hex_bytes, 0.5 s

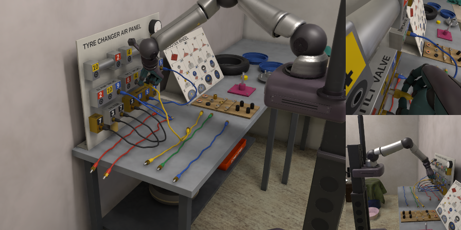R -120 626 1524, -43 90 10, 56 17 81, 2, tips 16 33 107, 19 56 108, 6 45 62, -10 43 56, -22 41 51. Base. Camera 1616, 0 45 89, 100 -1 0

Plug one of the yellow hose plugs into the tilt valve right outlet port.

8557FD82B7F67F1851FFF800800800800800800800800800800800800800800800800800800
